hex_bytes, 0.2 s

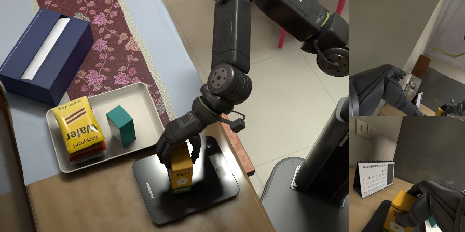R 12 889 406, -6 91 -40, -96 -16 -24, 40, tips 13 11 105, 17 64 105, 3 64 105, -10 63 102, -23 74 92. L 530 753 277, -93 13 33, 36 37 86, 81, tips 13 10 103, 18 -89 104, 3 -89 105, -11 -90 102, -24 -88 86. Camera 1024, 0 86 50, 100 0 0

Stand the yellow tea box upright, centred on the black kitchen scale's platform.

7F880380A81D80280CAB17FA76481A8018668127FF82F8047FF81A8097FF7F580D800800800800800800000800800800800800800800800800800800800800800800
